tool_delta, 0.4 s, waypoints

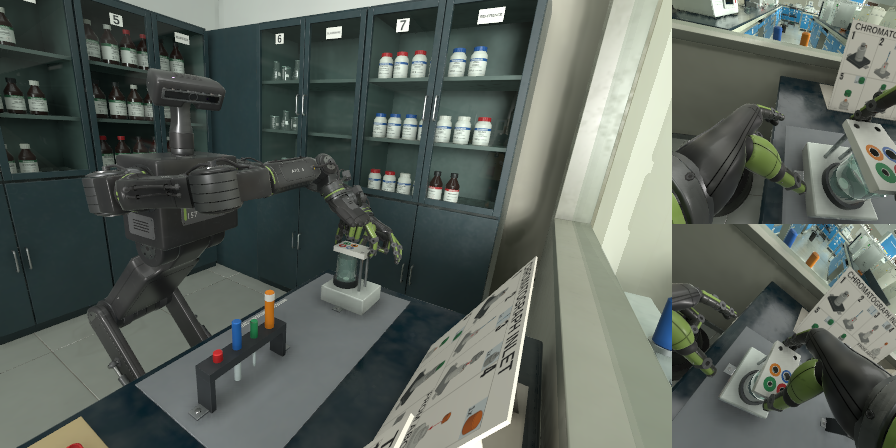R 68 300 805, 2 100 3, 84 0 -54, 89, tips 16 -4 125, 24 101 126, 6 99 125, -10 43 56, -22 42 51. L 145 355 891, -16 70 -70, -98 0 22, 96, tips 15 12 123, 24 -106 124, 6 -106 125, -10 -40 66, -21 -39 60. Base. Camera 1310, 2 29 96, 100 -7 0

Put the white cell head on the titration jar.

R500500511500500500486t500516502i500493502m500491501r500498500l501500500 L501500500t501500500i500500500m500500500r500500500l500500501 B500500500
